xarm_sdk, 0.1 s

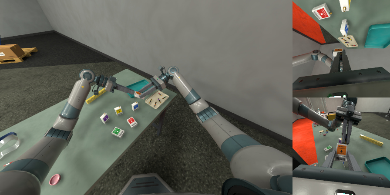R 613 0 160, -30 86 -40, 95 23 -21, 44. L 618 53 181, 8 -83 -56, 91 29 -29, 8. Camera 138 -6 611, 70 -5 -71, -7 -100 0
right.set_servo_cartesian([612.9, 0.0, 160.4, -152.1, -62.8, 78.5])
right.set_gripper_position(292)
left.set_servo_cartesian([618.0, 53.0, 181.0, -152.1, 51.0, 129.8])
left.set_gripper_position(53)

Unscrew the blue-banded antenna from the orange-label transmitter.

right.set_servo_cartesian([612.7, 1.0, 160.0, -152.1, -62.8, 78.6])
right.set_gripper_position(226)
left.set_servo_cartesian([618.2, 52.3, 182.1, -127.9, 25.1, 167.4])
left.set_gripper_position(2)
